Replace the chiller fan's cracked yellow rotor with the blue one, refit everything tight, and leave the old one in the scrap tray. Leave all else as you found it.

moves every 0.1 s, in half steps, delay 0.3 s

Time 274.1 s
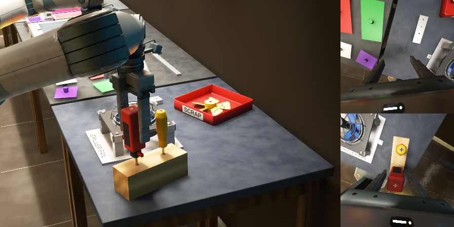C525 R475656555500600500561500421076e467571472 L435667688500600499574499432093e369615740

R498404499e479464504
R498424499e485472505
R498454499
hold
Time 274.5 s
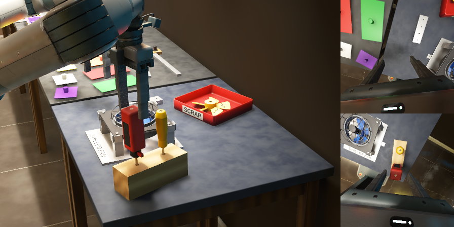C525 R475639555500600500561500421076e462563471 L435667688500600499574499432093e369615740

hold
hold
hold
hold
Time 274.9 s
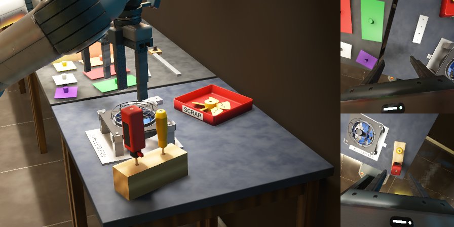C525 R475630555500600500561500421076e460560471 L435667688500600499574499432093e369615740

hold
hold
hold
hold
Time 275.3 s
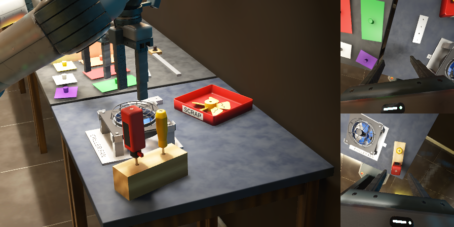C525 R475630555500600500561500421076e460560471 L435667688500600499574499432093e369615740

hold
hold
hold
hold
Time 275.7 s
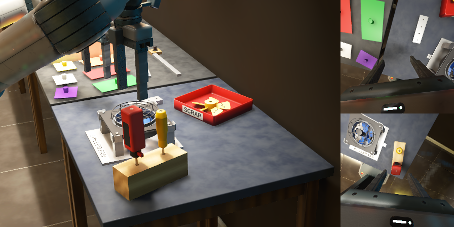C525 R475630555500600500561500421076e460560471 L435667688500600499574499432093e369615740

done
